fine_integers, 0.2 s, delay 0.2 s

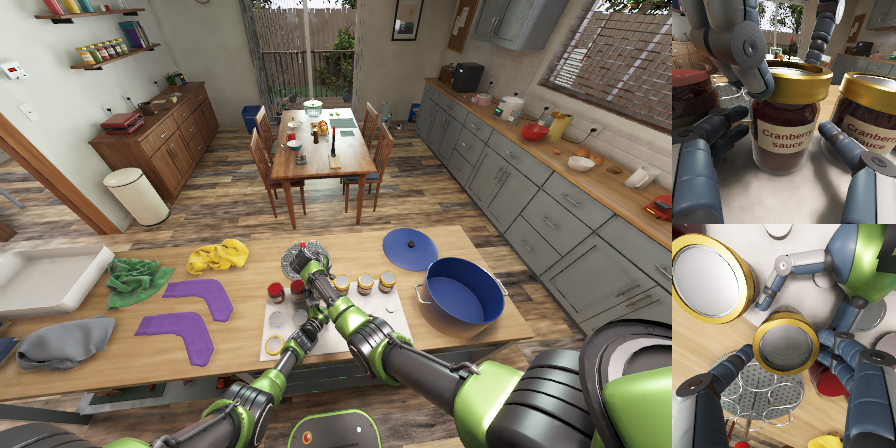R 614 1 981, 0 1 -100, -72 70 0, 65, tips 0 -40 145, 12 43 147, -12 41 147. L 602 2 920, 99 -10 -13, -10 -99 0, 77, tips 0 47 145, 12 -46 146, -12 -46 147. Base. Camera 114 -9 1834, 70 -8 -71, -11 -99 0
61352,123,98091,-12214,28907,90,6471,0,-3977,14526,1151,4259,14672,-1152,4148,14674,60211,168,91955,23044,-1165,20279,7651,0,4726,14509,1152,-4624,14611,-1151,-4645,14682,0,0,0

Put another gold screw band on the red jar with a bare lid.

61348,76,97909,-12522,28796,75,6358,0,-3996,14532,1152,4356,14722,-1152,4244,14723,60230,172,91948,23042,-1170,20276,4891,0,3400,14571,1152,-3324,14675,-1151,-3383,14682,7,1,-1
